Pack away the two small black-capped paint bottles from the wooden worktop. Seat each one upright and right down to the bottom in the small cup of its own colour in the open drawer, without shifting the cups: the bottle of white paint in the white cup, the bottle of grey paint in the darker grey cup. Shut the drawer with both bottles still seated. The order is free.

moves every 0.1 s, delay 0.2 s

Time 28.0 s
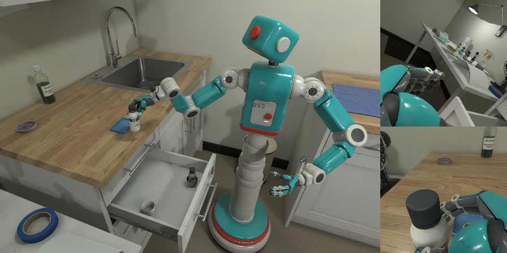C535 R449608424459557429413500550029t510508582i516547583m505547583r493527539l486527535e498626472 L567646382403500526526499597064t510508581i514431582m503430583r492430580l481431568e645625418

R517547485500496500500e522519507
R511551490500497500500e521516510
R508552492500497500500e521514508
R508552492500497500500e520512504
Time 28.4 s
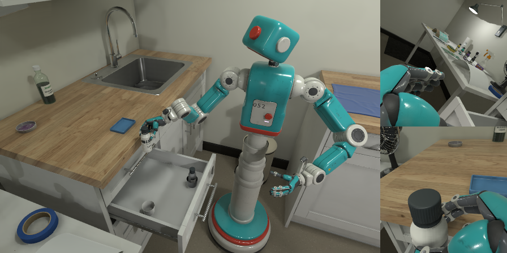C535 R458627415462557427411500546029t511507582i516547583m504546583r493528538l486527535e507635472 L567646382403500526526499597064t510508581i514431582m503430583r492430580l481431568e645625418

R508550492500497500500e518510501
R507543494e514508498
R505532496500499500500
R503519498499499500500t500510499m500495498
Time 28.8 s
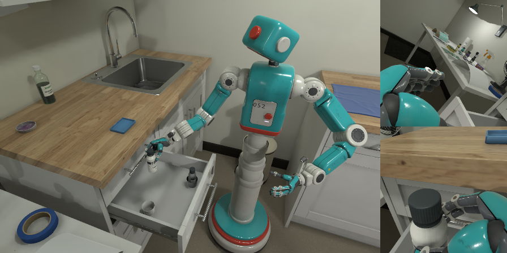C535 R461649412465557426409500542029t511507582i516547583m504546583r493528538l486527535e515640475 L567646382403500526526499597064t510508581i514431582m503430583r492430580l481431568e645625418

hold
R501501501
hold
hold
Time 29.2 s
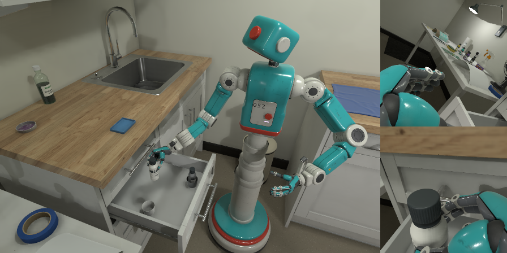C535 R462656410466556425409500541029t510507582i516547583m504546583r493528538l486527535e519642475 L567646382403500526526499597064t510508581i514431582m503430583r492430580l481431568e645625418

hold
hold
R499498501
hold
R499499501
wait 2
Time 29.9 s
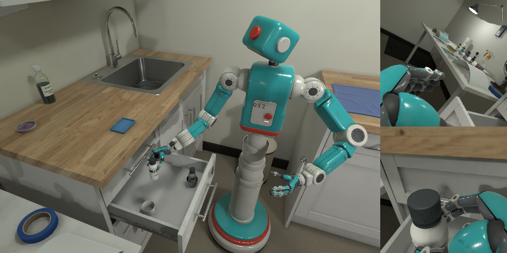C535 R462656410466556425409500541029t510507582i516547583m504546583r493528538l486527535e519642475 L567646382403500526526499597064t510508581i514431582m503430583r492430580l481431568e645625418

L501500501
R501504501e510509491 L501505501e499505499
R501513501e521521483 L500513501e499512498
R501521501501500500500e525527478 L500520501e499519497
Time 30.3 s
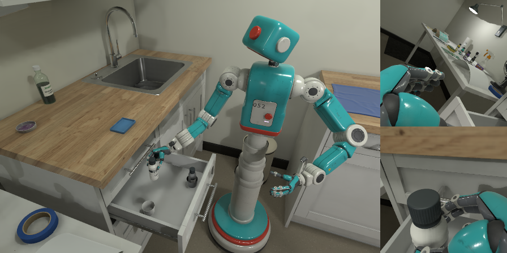C535 R462656410466556425409500541029t510507582i516547583m504546583r493528538l486527535e518642475 L567646382403500526526499597064t510508581i514431582m503430583r492430580l481431568e645625418

R500525501e523527477 L501525501e498522497
R500524501e519525480 L501524501e499522498
R501522501e516523481 L500522501e499522498
R501520501e514521481 L500520502e500521497
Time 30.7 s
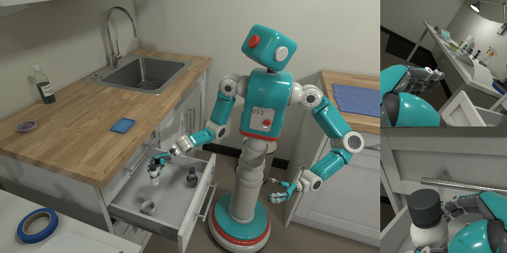C535 R462665410466557425409500541029t510507582i516547583m504547583r493528538l486527535e528652467 L567656382403500526526499597064t510508581i514431582m503430583r492430580l481431568e644632417

R500515501e512520481 L500514502e502518497
R500506501499500500500e510512482 L500506501e502511498
Re506504488
hold
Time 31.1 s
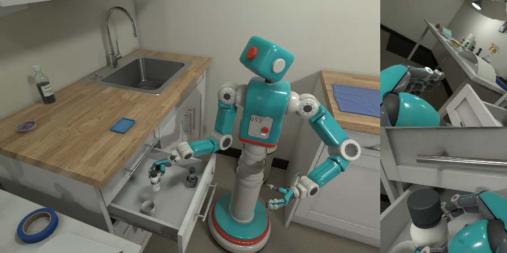C535 R462673410466557425409500541029t510507582i516547583m504547583r493528538l486527535e534661459 L567663382403500526526499597064t510508581i514431582m503430583r492430580l481431568e645641417

hold
hold
R496503491e492497495
R490507480e483495490
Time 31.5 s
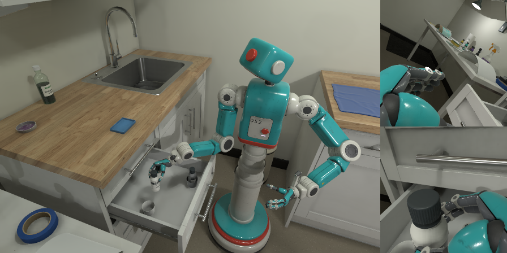C535 R462673411466557425409500541029t510507582i516547583m504547583r493528538l486527535e536662457 L567663382403500526526499597064t510508581i514431582m503430583r492430580l481431568e645642416

R485511473e477492485
R484514471e475489482
R489521479e480490486
R494526489
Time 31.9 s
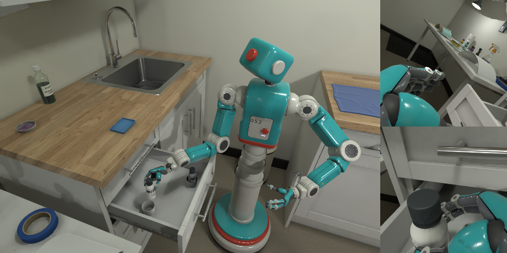C535 R457677401466557425409500541029t510507582i516547583m504547583r493528538l486527535e530661453 L567663382403500526526499597064t510508581i514431582m503430583r492430580l481431568e645642416

R498526497499500500500t499510499
R501522500
R501517502
R501512501
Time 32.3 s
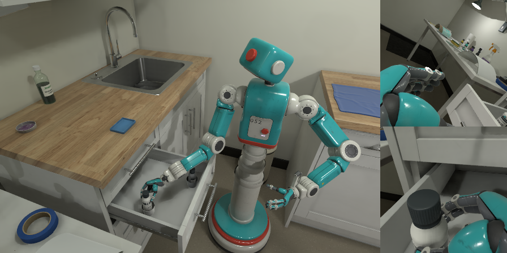C535 R454687396466556424409500541029t509508582i516547583m504547583r493528538l486527535e524657448 L567663382403500526526499597064t510508581i514431582m503430583r492430580l481431568e645642417

R501506501t502509499
hold
hold
Rt498510499
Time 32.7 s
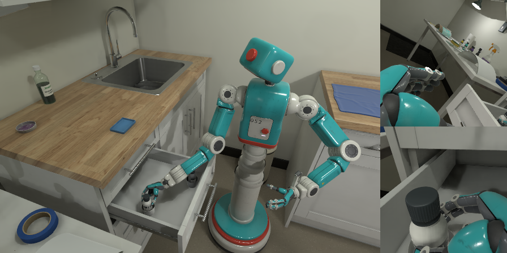C535 R455692396466556424409500541029t511507582i516547583m504547583r493528538l486527535e523656446 L568663382403500526526499597064t510508581i514431582m503430583r492430580l481431568e645642417

Rt498509499i499496499m500496499
Rt499504500i500498500m500498500
Rt500499500i500501500m500501500
Rt500497500i500503500m500503500
Rt500495500i500505500m500505500
R500499502t499493500i500510500m500511500r500500501l500499501
Rt499497500l500499502
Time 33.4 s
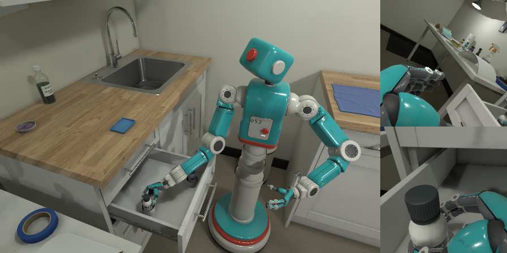C535 R455692396466556424409500541033t512506582i516548583m505548583r493528538l486527535e523656445 L567663382403500526526499597064t510508581i514431582m503430583r492430580l481431568e645642416

Rt499501500r500498503
Rt499503500i499502500r500499502
Rl500500501
Rr500500501
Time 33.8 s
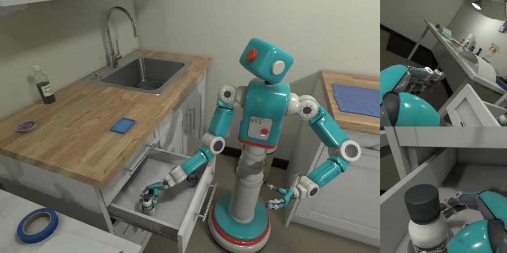C535 R455692396466556424409500541047t511501582i516558583m505558583r493528539l485526536e523655445 L567663382403500526526499597064t510508581i514431582m503430583r492430580l481431568e645642417

Rr500500501l501500501
Rr500500501
Rr500500501l500500501
Rr500500501l500500501
R501498502r500500501l500500501
Rr500500501
Rr500500501
hold
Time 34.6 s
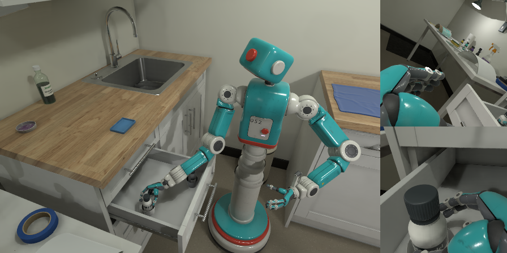C535 R455692396466556424409500541045t510503582i515559583m505559583r493527542l486526539e523656446 L567663382403500526526499597064t510508581i514431582m503430583r492430580l481431568e645642417

hold
R501488505t500496500i500504500m500504500
R504477508500500501500
R508467510
R512463509e505509522
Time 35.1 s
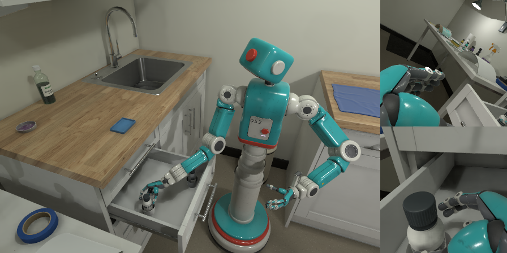C535 R455689397466556425409500541049t510501582i515561583m505561583r493527543l486526539e524657447 L567663382403500526526499597064t510508581i514431582m503430583r492430580l481431568e645642417

R524468504e506508522
R536476500500501500500e512507517
R545482496500502500500e515506513
R549485494500502500500e514505510
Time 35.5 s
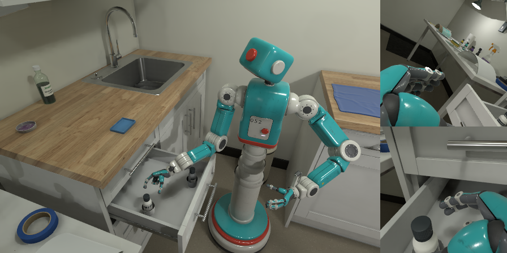C535 R463676400465556425409499541053t510499582i515563583m505563583r493527543l486526539e528661456 L567663382403500526526499597064t510508581i514431582m503430583r492430580l481431568e645642417

R549486493500502500500e512503507
R549487493500502500500e509501504
R550488494500503500500e506500501
R550490494500503500500e504500497
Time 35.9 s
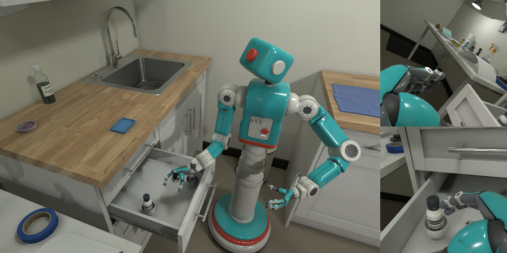C535 R484670397463557426410499544053t510499582i515563583m505563583r493527543l486526539e535663461 L567663382403500526526499597064t510508581i514431582m503430583r492430580l481431568e645642416

R550495494500503500500e503499493
R549502495500503499500e503499491 L500499501
R545515497500503499500e503499492
R538527500500503500500e509499495
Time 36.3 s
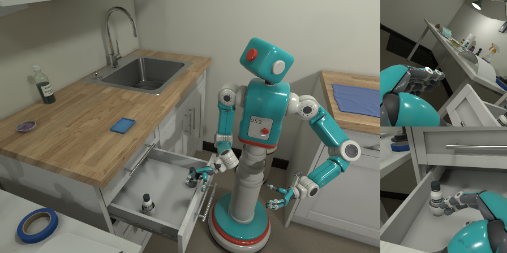C535 R505667394460557428413500549053t510499582i515563583m505563583r493527543l486526539e537663461 L567663382403500526526499597064t510508581i514431582m503430583r492430580l481431568e645642416

R528536503e511500499
R519540504501502500500e505500498
R511534504e501499496
R505524504e501499497
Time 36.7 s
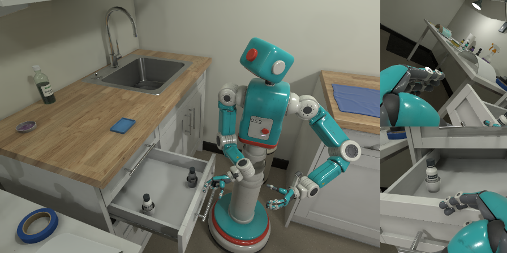C535 R520679394457557430415500552053t510499582i515563583m505563583r493527543l486526539e540663460 L568663382403500526526499597064t510508581i514431582m503430583r492430580l481431568e645642416

R502513503500501499500
hold
hold
hold
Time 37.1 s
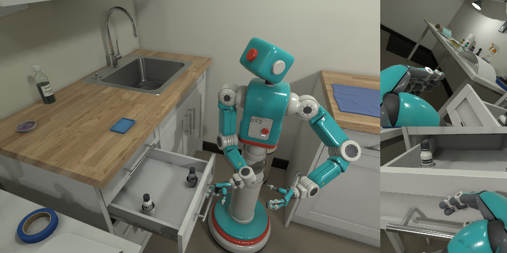C535 R522688395456558431416500554053t510499582i515563583m505563583r493527543l486526539e541663459 L568663382403500526526499597064t510508581i514431582m503430583r492430580l481431568e645642416

hold
hold
R498500500
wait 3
R492500504500501500500
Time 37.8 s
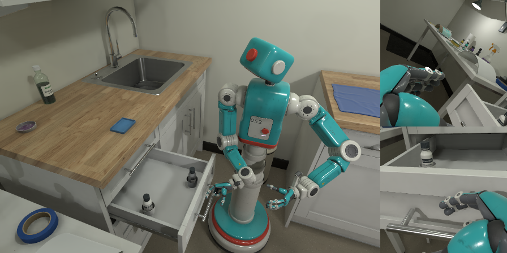C535 R522688394456558431416500554053t510499582i515563583m505563583r493527543l486526539e541663458 L568663382403500526526499597064t510508581i514431582m503430583r492430580l481431568e645642416

R484500507500502500500
R479499508500502500500
R478499509500503500500
R473500510500505500500m500504499
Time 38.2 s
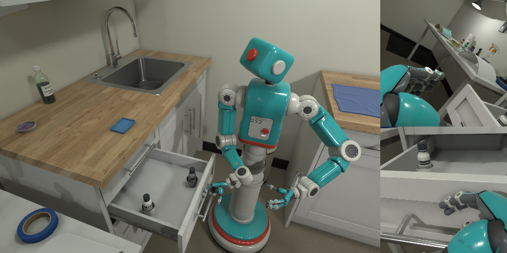C535 R518688396455558432417500555053t510499582i515563583m505562583r493527543l486526539e539663460 L568663382403500526526499597064t510508581i514431582m503430583r492430580l481431568e645642416

R468500512499505500500m500505499
R463499515499506500500m500507499
R458499517500508500500e480498506
R456499517500508500500m500509499e479497505
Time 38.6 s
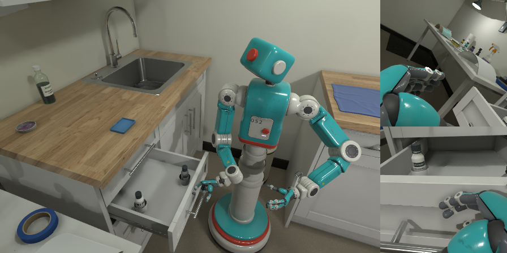C535 R506688400451557435420500560050t510499582i515562583m504558583r493527543l486526539e535663463 L568663382403500526526499597064t510508581i514431582m503430583r492430580l481431568e645642416

R456499517500508500500i500503500m500510499e480496504
R456499518500508500500m500511499
R456498518500508501500i501503500
R456498517500508501500i501504499m500510499
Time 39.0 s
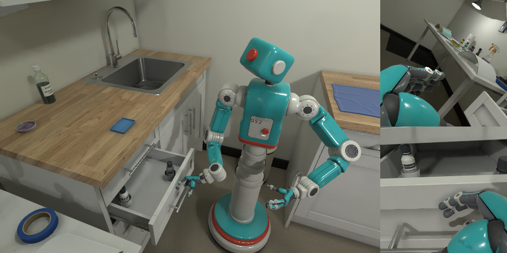C535 R488688407444557441428500569051t510499582i515561583m504560583r493527543l486526539e527662466 L567663382403500526526499597064t510508581i514431582m503430583r492430580l481431568e645642416

R457499516500508500500m500509499
R462499515500507500500
R468499513500506500500i500504499m500507498
R473499511
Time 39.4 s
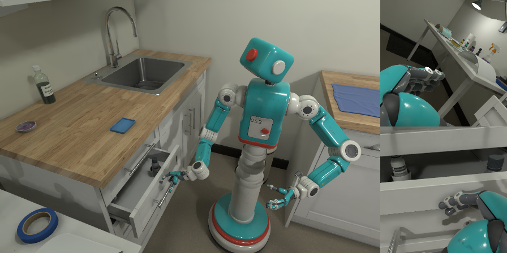C535 R471688413437557447436500577054t510499582i516562583m504565583r493527543l486526539e520660467 L568663382403500526526499597064t510508581i514431582m503430583r492430580l481431568e645642416

R476499511
R479499509m501503500e488494501
R482499508e489494500
R485499507i501504499m501502500e492496499
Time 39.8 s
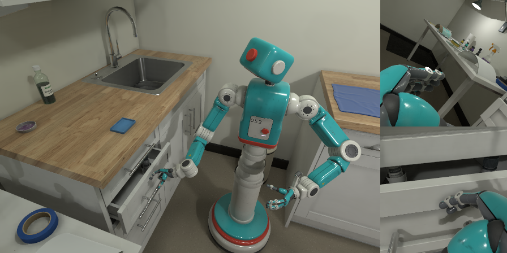C535 R460688418435557450439500579055t510499582i516562583m503566582r493527543l486526539e515658467 L568663382403500526526499597064t510508581i514431582m503430583r492430580l481431568e645642416

R487500506i501504499e494497499
R488500506m502501500
R488499506m502500500
R487499506
